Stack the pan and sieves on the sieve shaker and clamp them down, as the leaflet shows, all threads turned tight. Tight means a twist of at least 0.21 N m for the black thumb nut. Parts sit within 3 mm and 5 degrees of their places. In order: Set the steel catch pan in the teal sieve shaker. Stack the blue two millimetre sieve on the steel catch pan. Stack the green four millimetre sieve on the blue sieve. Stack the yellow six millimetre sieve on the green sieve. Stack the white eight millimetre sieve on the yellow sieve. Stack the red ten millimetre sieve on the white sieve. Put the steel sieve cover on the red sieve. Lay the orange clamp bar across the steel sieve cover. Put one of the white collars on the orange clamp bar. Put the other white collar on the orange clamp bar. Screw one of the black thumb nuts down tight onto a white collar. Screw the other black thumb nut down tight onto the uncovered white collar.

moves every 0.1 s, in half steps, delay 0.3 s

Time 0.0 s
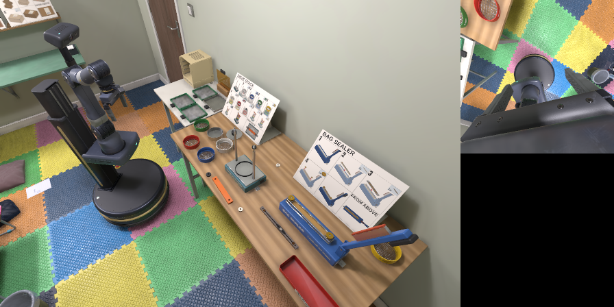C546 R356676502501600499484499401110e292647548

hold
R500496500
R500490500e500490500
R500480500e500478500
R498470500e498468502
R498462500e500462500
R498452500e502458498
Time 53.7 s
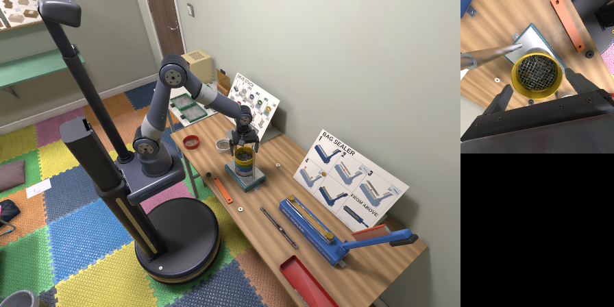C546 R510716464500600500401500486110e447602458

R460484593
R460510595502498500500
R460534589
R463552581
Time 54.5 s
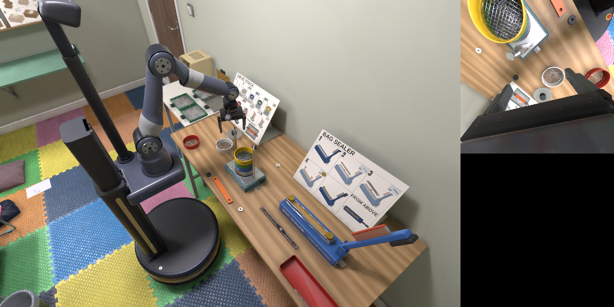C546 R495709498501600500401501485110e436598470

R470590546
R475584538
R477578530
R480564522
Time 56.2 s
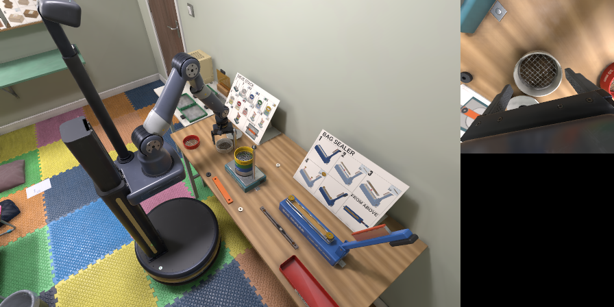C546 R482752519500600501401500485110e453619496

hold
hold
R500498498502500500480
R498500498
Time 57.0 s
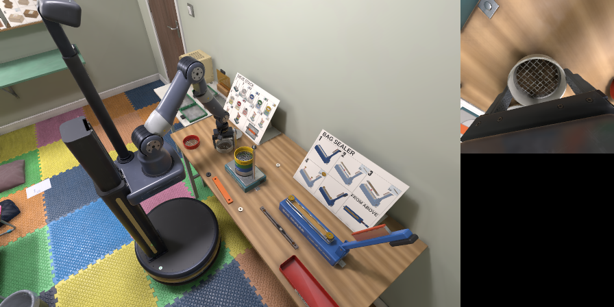C546 R482759519500600500401500485103e456623498

R502480498
R508460497
R525442486
R546432476
R565426467
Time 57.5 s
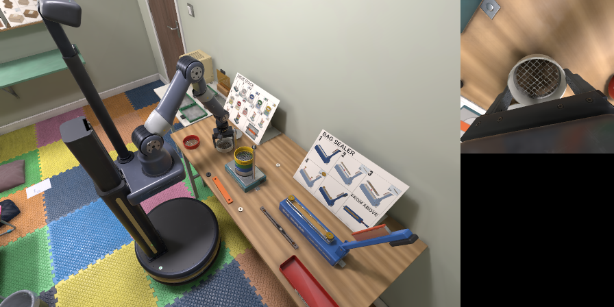C546 R482755519500600501401500485102e454620496

R573426464
R576428460
R578428455
R576432452
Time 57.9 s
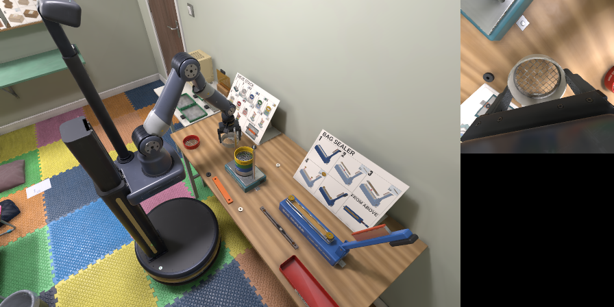C546 R495740513500600501401500485102e453613486

R577432448
R575434444
R570438438
R562442427
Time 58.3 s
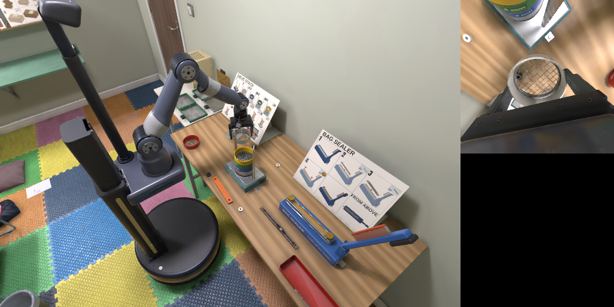C546 R510726504500600501401500485102e454610479

R549448416
R518464407
R486478404
R455494412
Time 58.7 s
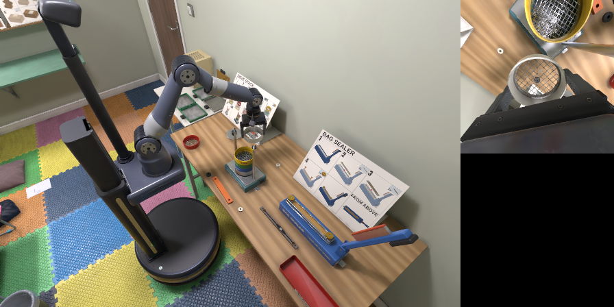C546 R524713489500600501401500485102e456610470

R438506424
R438510447
R451508466
R466506481
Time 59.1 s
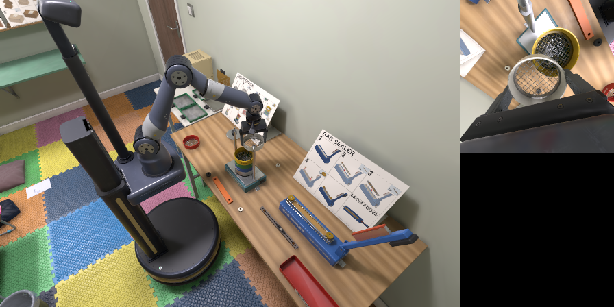C546 R520710470501600501401501485102e452605461

R481504490
R492500495
hold
hold
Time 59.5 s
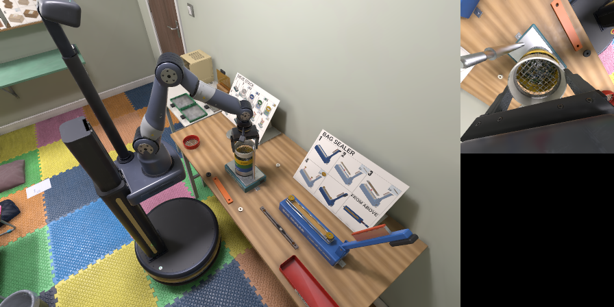C546 R511712463501600500401501485102e445601457

hold
R498512498
R498522498
R500524498
R500518500500500498500
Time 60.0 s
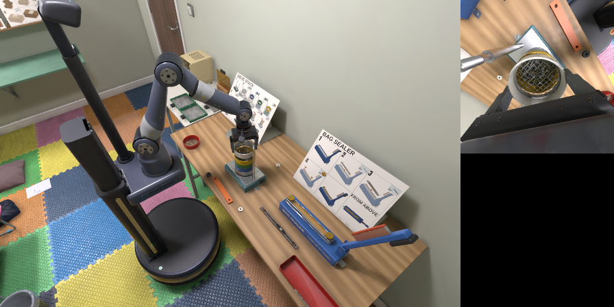C546 R510712463501600500401501485102e445601457

R498510500
R498502500
hold
hold
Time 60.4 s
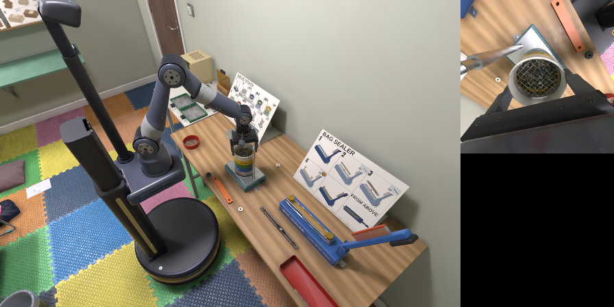C546 R510717463501600500401501485102e448602457

R500502500500500500510
hold
hold
hold
hold
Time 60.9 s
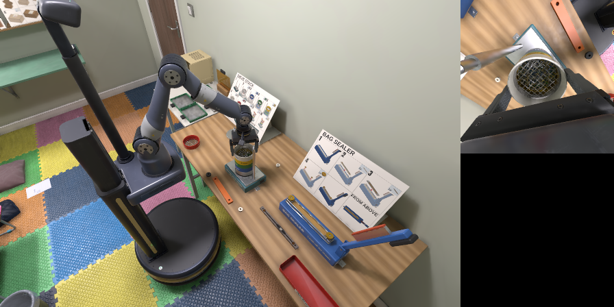C546 R510718463500600500401500485110e448602457

hold
R498476498
R498454502
R491438513
R479434528
R458446551500498500500
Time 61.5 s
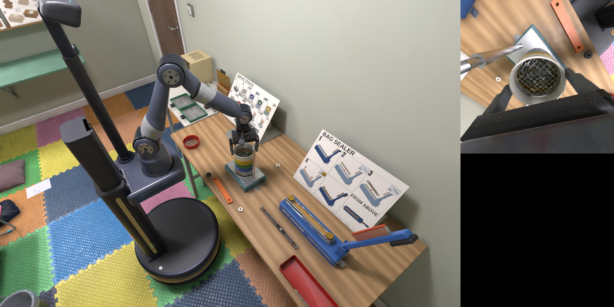C546 R510713463501600500401501485110e445601457

R439468573
R429494580
R425510578
R423524574
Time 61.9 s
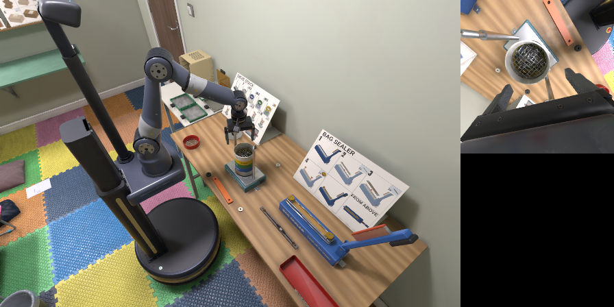C546 R502702473501600500401501484110e434595460

R422534572500498500500
R422542570
R422548564
R423552560
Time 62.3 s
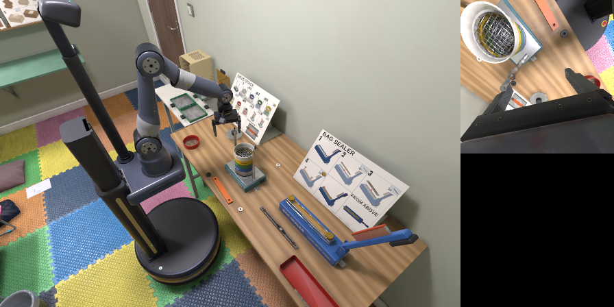C546 R486707490501600500401501484110e426593465

R423554556
R421556555502498500500
R421558553
R421560553
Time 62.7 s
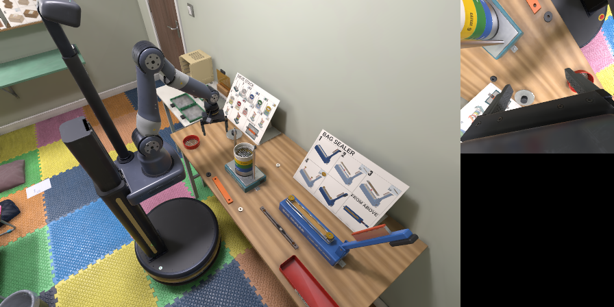C546 R471716502501600499401501483110e425594469

R423562550
R423562550
R424560548
R426558546502498500500
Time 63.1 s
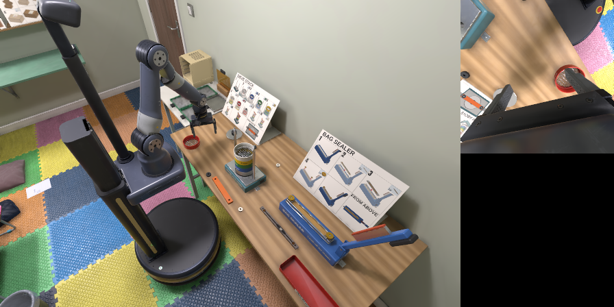C546 R454729514502600500402501483110e426597480

R432556542
R445546533
R460534525
R475520516
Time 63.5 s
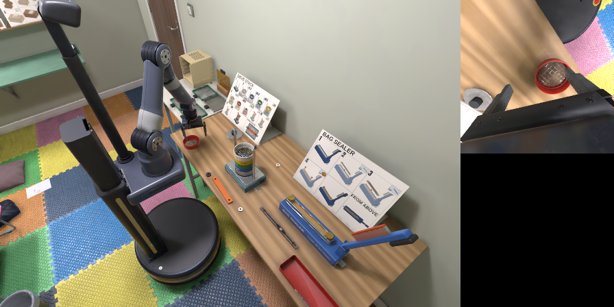C546 R436743525502600500402502482110e423605500

R485510509
R494504503
hold
R500500498
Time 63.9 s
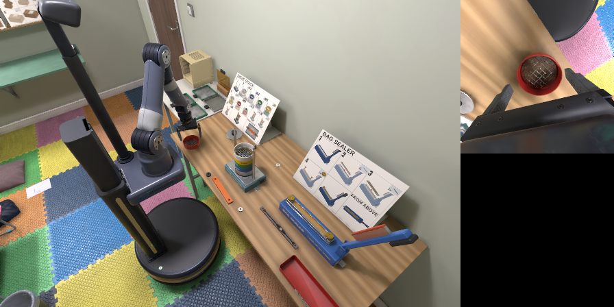C546 R430748529502600500402502482110e421609507

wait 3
R500512500
R500528500
R500538500
R500538498
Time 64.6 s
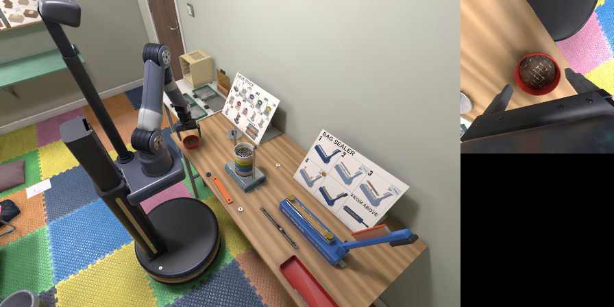C546 R429749530501600501402501482110e421610508

R500532498
R500520500500500500500
R500510498
hold
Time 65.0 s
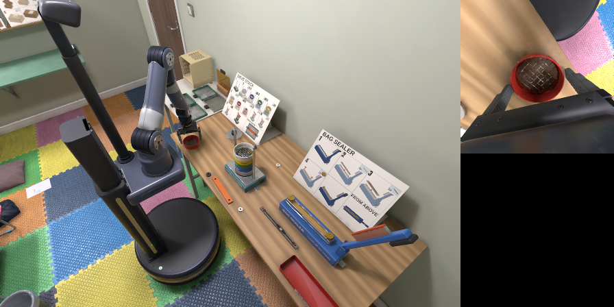C546 R429757530501600500402501482110e423617515

hold
R500498498500500500480
hold
hold
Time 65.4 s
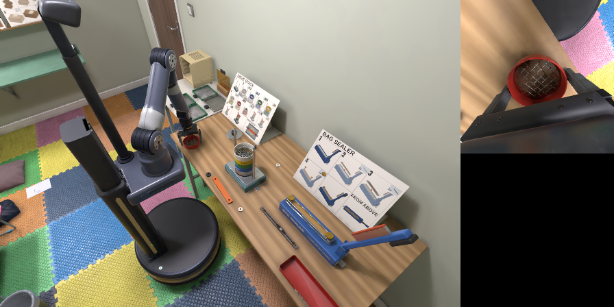C546 R429759530501600500402501482110e424618516

hold
hold
hold
R502480498
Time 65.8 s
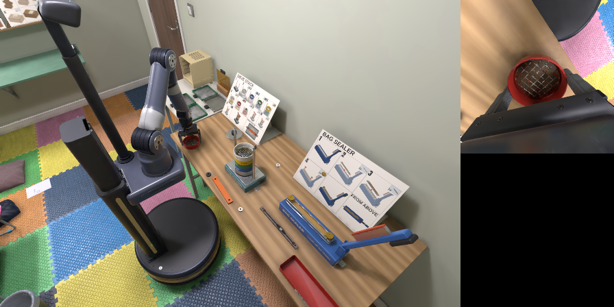C546 R429759530501600500402501482102e423618516

R506458495
R524440480
R541432465
R552430450
R559432441
R560440435
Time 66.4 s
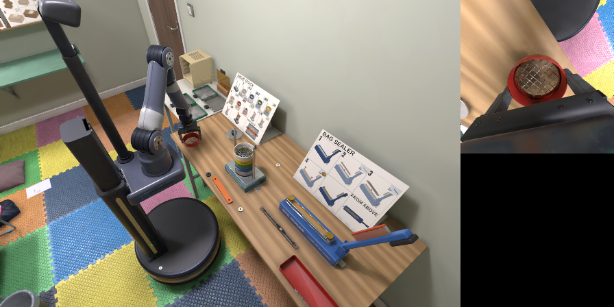C546 R433750528501600500402501482102e424609505

R558442433500502500500
R557444427
R555446424
R553448422
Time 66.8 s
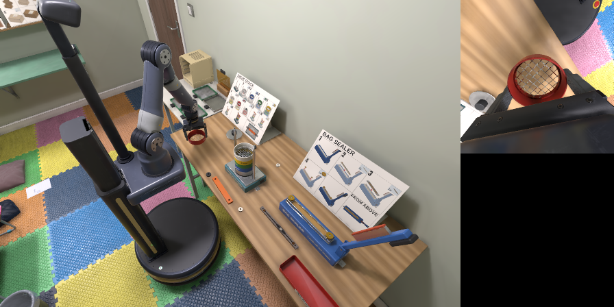C546 R445736515501600501402501482102e426599485

R551448422498502500500
R551450420
R553450416
R551454416
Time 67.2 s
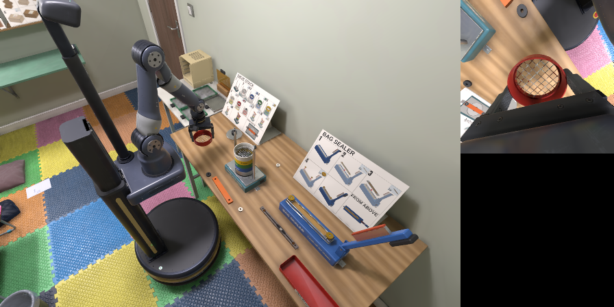C546 R456726501501600501402501483102e423594473

R552454414
R555456416498502500500
R559458417
R565464421
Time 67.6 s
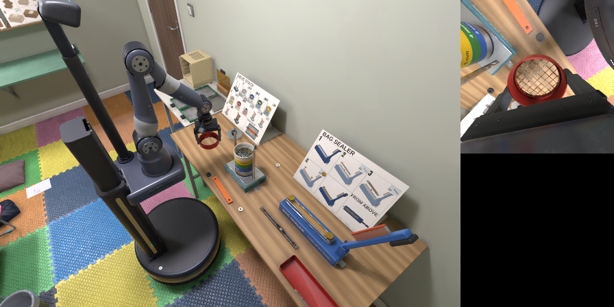C546 R466715483501600501401501484102e418591461

R572468428
R587478443
R597488464
R597500492
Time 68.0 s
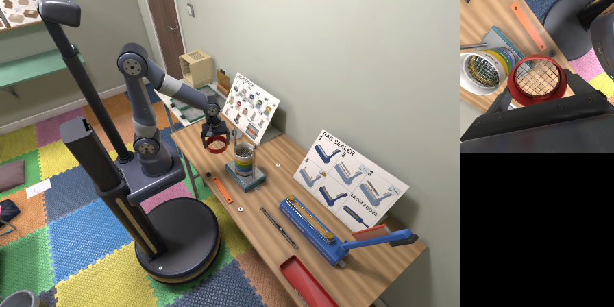C546 R480705464501600501401501485102e419591455

R587506516
R568510524
R546510522
R529506517
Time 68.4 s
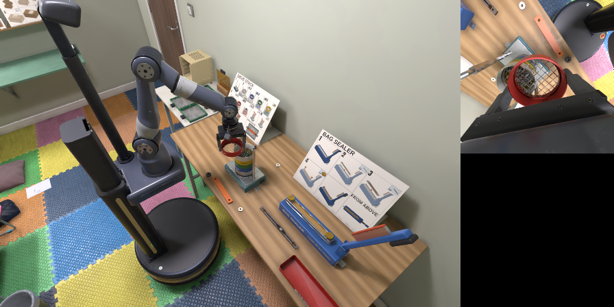C546 R500703458500600500401500485102e434596455

R515502511
R506500505
hold
hold
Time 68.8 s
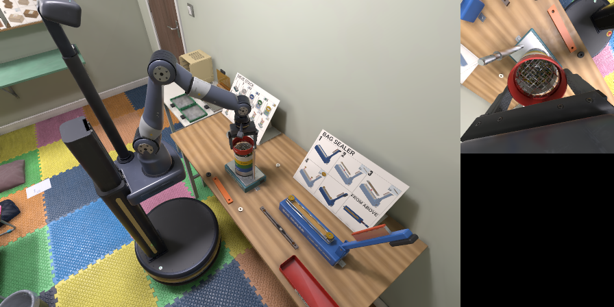C546 R510705463500600500401500484102e441598457

hold
R500512500
R500524498
R500524498
R498518500
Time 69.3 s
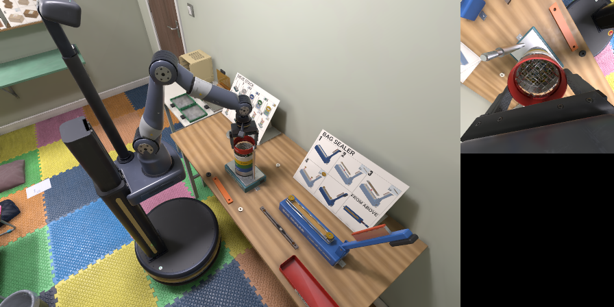C546 R510705463501600500401501484102e442599457

R498510500
hold
hold
R498500500500500500510
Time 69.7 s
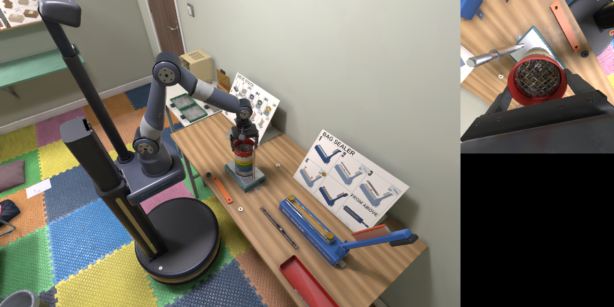C546 R510710463501600500401501485102e444600457

hold
hold
hold
hold
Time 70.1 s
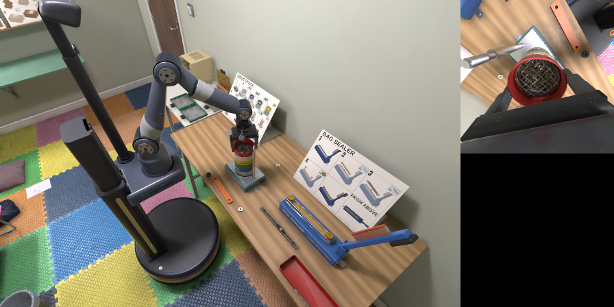C546 R510711463501600500401501484110e444600457

hold
R500478498
R498456500
R491442511
R482440527500502500460
R467460551500502500460
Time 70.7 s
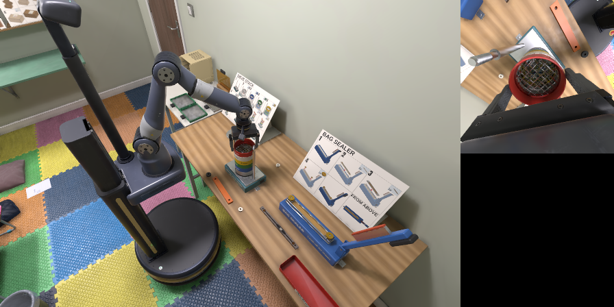C546 R510706463501600500401501484110e441599457

R457486579500500500460
R460512593500500500460
R466530595502500500468
R472544596
